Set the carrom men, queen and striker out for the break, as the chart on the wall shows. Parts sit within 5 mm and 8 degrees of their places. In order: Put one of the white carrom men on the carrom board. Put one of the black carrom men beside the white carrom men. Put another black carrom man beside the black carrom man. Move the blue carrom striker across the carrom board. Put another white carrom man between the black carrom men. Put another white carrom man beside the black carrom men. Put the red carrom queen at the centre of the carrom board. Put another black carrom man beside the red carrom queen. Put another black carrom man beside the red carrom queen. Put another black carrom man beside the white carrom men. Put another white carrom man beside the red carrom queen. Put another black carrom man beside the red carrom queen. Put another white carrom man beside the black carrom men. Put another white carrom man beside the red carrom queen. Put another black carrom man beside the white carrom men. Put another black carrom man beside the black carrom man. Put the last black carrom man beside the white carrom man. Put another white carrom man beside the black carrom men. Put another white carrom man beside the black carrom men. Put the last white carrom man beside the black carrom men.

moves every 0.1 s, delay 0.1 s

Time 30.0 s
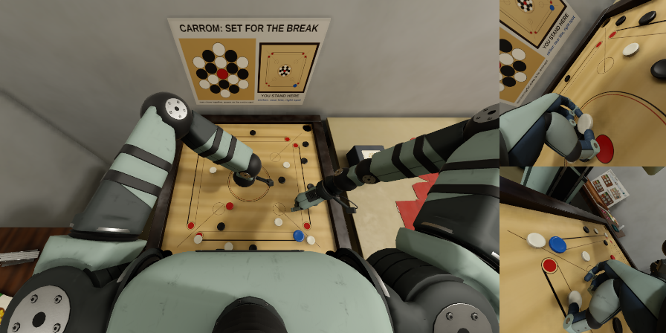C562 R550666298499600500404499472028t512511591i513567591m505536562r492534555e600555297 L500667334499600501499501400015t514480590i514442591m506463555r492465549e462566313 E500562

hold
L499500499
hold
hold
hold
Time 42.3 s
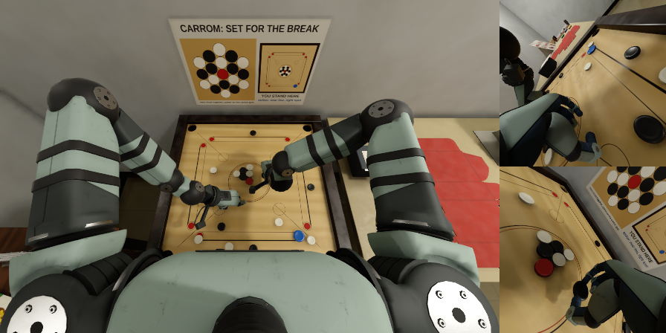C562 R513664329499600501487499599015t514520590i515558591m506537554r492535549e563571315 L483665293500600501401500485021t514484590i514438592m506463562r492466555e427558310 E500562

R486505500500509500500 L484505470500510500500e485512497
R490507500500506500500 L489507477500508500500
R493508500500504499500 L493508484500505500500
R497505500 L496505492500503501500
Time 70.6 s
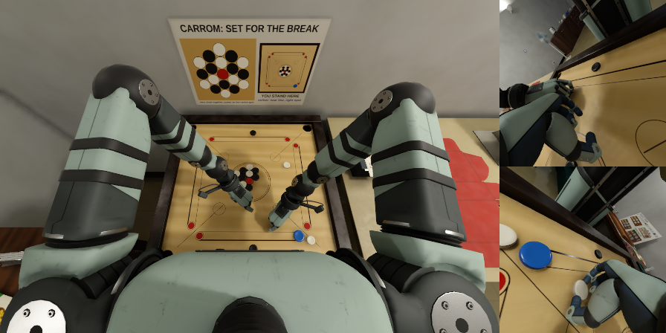C562 R526671285499600500430499429014t514520590i514558591m506537555r492535549e569559313 L495665294499600500419499559021t514484591i514438591m506463562r492466555e454552311 E500562

Rm500501500r499501499 L515499450500506500500
R501502499 L515500452500506500500
R501498499 L513503457500506499500e513514501
R500493500 L511505463500505499500e506518503
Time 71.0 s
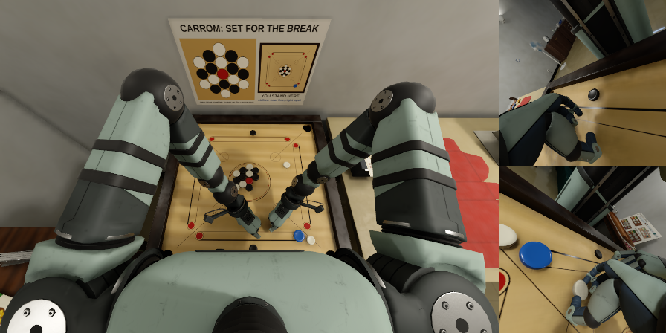C562 R526671285499600500430499429015t514520590i514558591m506538554r491536548e568559313 L501665273499600501425499566021t514484591i514438591m506463562r492466555e464555311 E500562

R496489506500499500500 L508507472500504500500e504519503
R492487513500497500500 L505508480500503500500e501518503
R488487521500495500500 L502505489e498513502
R485489528500494500500
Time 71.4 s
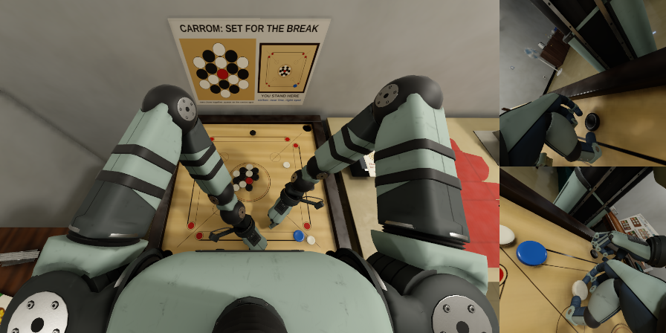C562 R524667289499600500432499427015t514520591i514558592m506538554r491536548e566554312 L505668262500600500429499570021t514484591i514438591m506463562r492466555e464562312 E500562

R482493533500493500500
R481497536501493500500
R480499537501493500500
R481501536500493500500
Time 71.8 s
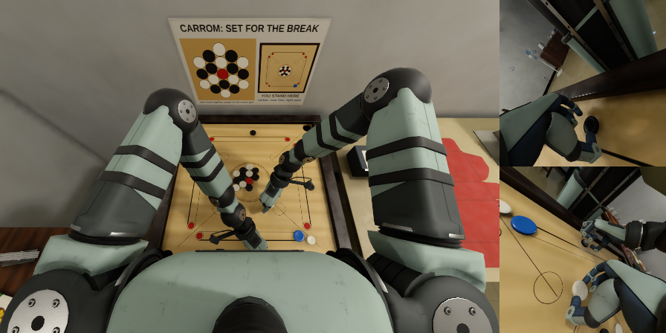C562 R516664304499600500440500420015t514520591i514558592m506538554r491536548e558554313 L505668262500600500429500570021t514484591i514438591m506463562r492466555e465562312 E500562

R483503532500493500500
R486505528501494500500
R489508520501495500500
R493508513
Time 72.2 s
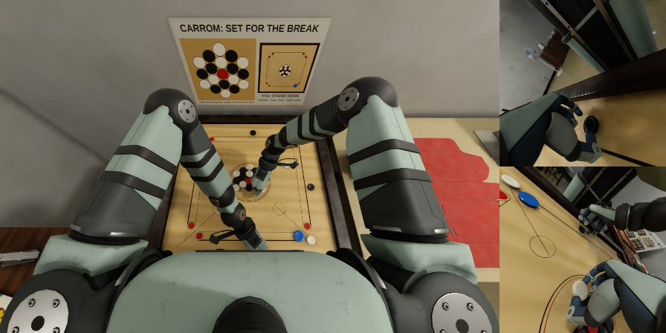C562 R509666317499600500448500414015t514520591i514558592m506538554r491536548e550560314 L505668262500600500429500570021t514484591i514438591m506463562r492466555e465562312 E500562

R497505507500499500500
hold
hold
hold
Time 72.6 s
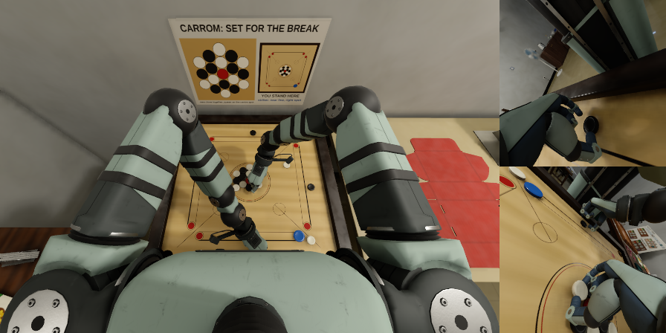C562 R508668320499600500450499413015t514520591i514558592m506538554r491536548e548562314 L505668262500600500429500570021t514484591i514438591m506463562r492466555e465562312 E500562

R498504499 L500503499
R497508500 L499506500
R498508500 L499509500
R500505500 L499509499
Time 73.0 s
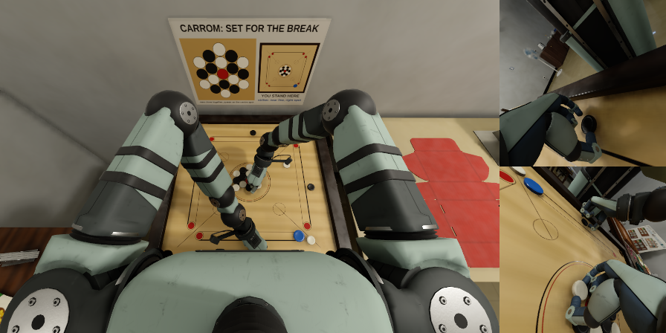C562 R507671320499600500450499413015t514520591i514558592m506538554r491536548e548565314 L505670262500600500429500570021t514484591i514438591m506463562r492466555e465564312 E500562

L500506499
R500501499501500500500
Li499499502
Lt500500501
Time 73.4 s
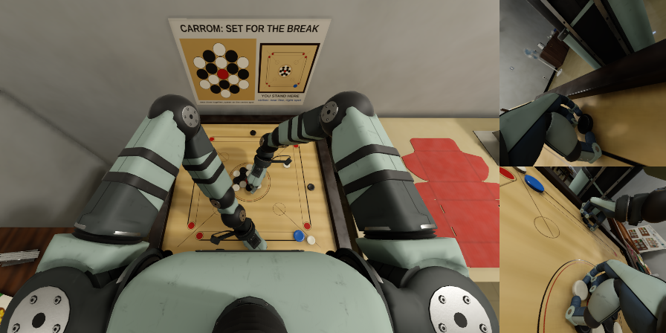C562 R507671321499600500450500413015t514520591i514558591m506538554r491536548e547565315 L505671262500600500429500570020t514484590i514439590m506463562r492466555e465566312 E500562

Rt500502499i501497499 Lt500499501i499500502
Rt500501500i500499500 L499503500500500501500t500495500i500504501
R501501499499500500500t500499500i500501500
R501500499 Li500504501
Rt500498500i500501500 L499502500t500501500i500500501
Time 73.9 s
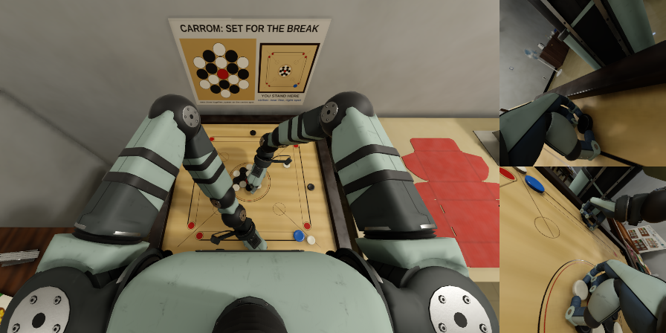C562 R507671321499600499450499413016t514520590i514559591m506538554r491536548e547566315 L505671262500600500429500570016t514481590i514442590m506463562r492466555e465566312 E500562

Ri500501500 L498499500t500498500i500502500m500500499r500500499
Rt500497500i500502500 L498494500m500500497r500500497
R505499497t499497500i499503500 L499489503501498500500t501496499i501504499
R511498496t499497501 L499487507500496500500t501496499m500500497
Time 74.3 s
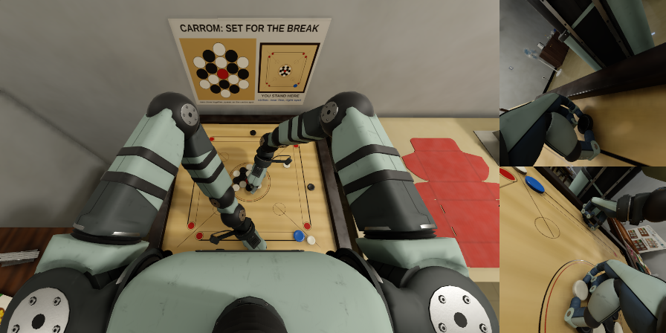C562 R508671320499600499450499413020t514517590i514561591m506538554r491536548e548565314 L504669263499600500428499570016t514480590i514442591m506463560r492466553e464563312 E500562

R515499497 L498487512500494500500m500500497r500500498
R516499500t500500501m500499503r500499503 L497488516500493500500i500504499r500500498
R514499505t500501500i500500501m500499505r500499504 L496493519500491500500m500500497r500500498
R509499508r500499504 L495498520500490500500r500500498
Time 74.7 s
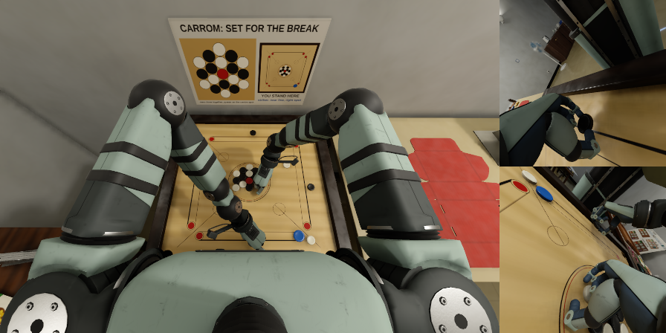C562 R515671321499600500450499413021t513516591i514563591m506537557r491535550e551564315 L503664270499600500421499561015t514480590i514442591m506463557r492466551e458557312 E500562

R502500507m500500504r501499504 L495500521500490500500
R496500505m500500503 L495500522501490500500m500499498r500499498
R493499503r500499502 L495500521501490500500
R494499502r500500501 L495500521500490499500
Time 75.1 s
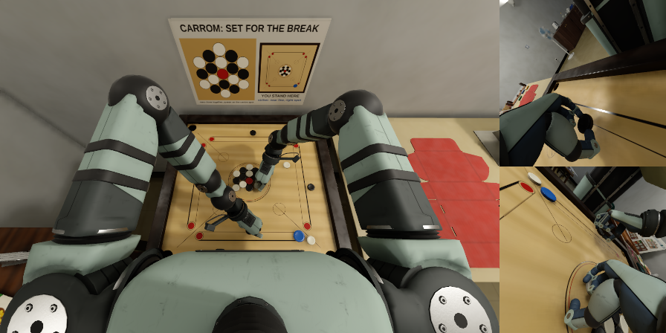C562 R514671324499600499450499413020t513517591i514562592m506537561r492534554e551565315 L501665279499600501413499549015t514480590i514442591m506462554r492466549e451556312 E500562

R497496500r500500501 L495500521500490499500
R501493499m500500501 L495500521500490500500
R510489498500501500500 L496499520500491500500
R520487497500503500500e519488499 L496499521500490500500
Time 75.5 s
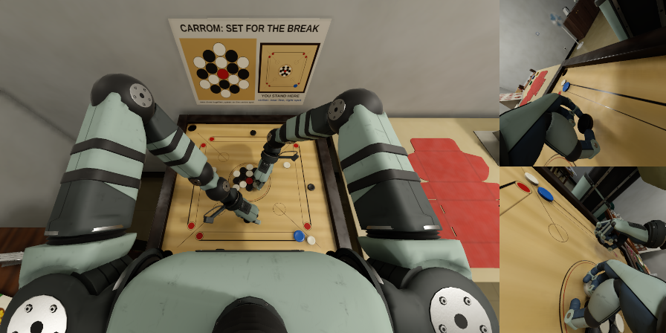C562 R515668324499600499450499414020t513517591i514562592m506536562r492534555e552562314 L499664289500600500406500535015t514480590i514442591m506462554r492465548e445556312 E500562

R530489496501505500500 L496500521501490500500
R538491495501506500500 L496500521501490500500
R545494494500507500500 L496499521500490500500
R549498493500508500500 L495499520500490500500
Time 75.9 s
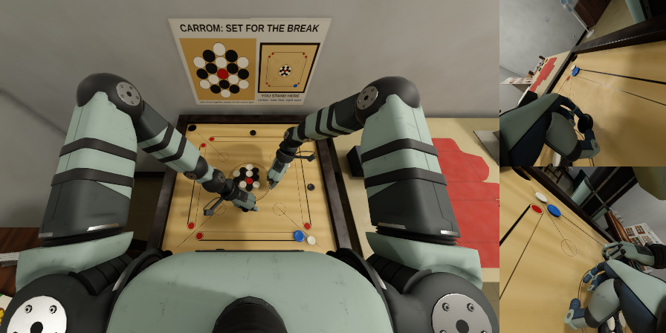C562 R531664322499600500442500418020t513517591i514562592m506536562r492534555e564556313 L497664298500600500402500520015t514480590i514442591m506462554r492465548e440555312 E500562

R550499493500508500500 L495500521500490500500
R549499494500507500500 L496500520500491500500
R544502494500506499500 L496503518500492500500
R538505495500506499500e525505493 L496505516501492500500e492508500
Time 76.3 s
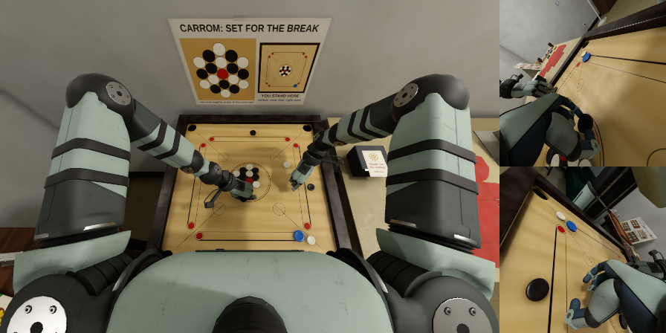C562 R552665320499600501433500425020t513517591i514562592m506536562r492534555e577554309 L495665307500600500400500507015t514480590i514442591m506462554r492465548e437556312 E500562

R529507496500505500500 L497507512501494500500
R520508496500503500500 L498508507500496500500
R510505498 L499505503
hold
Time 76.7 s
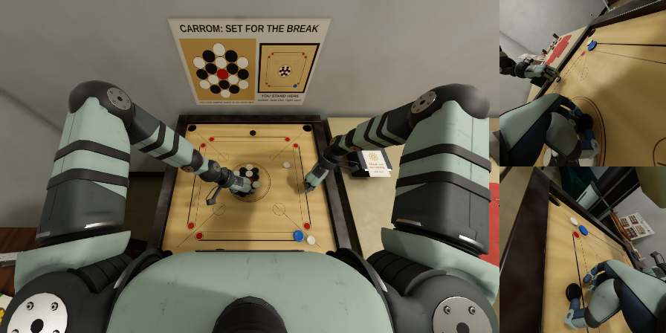C562 R561668319499600501430500429020t513517591i514562592m506537562r492534555e583556307 L494668311500600500400500500015t514480590i514442591m506462554r492465548e435559312 E500562

hold
hold
hold
R499502499 L499504500
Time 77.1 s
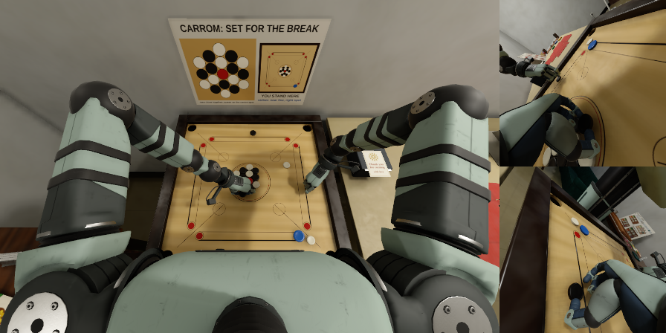C562 R562668320500600501430500429020t513517591i514562592m506537562r492534555e583556308 L494668311500600500400500500015t514480590i514442591m506462554r492465548e435559312 E500562

R499506500 L498508501
R499508500 L498508501
R499508499 L499505500
R499505499
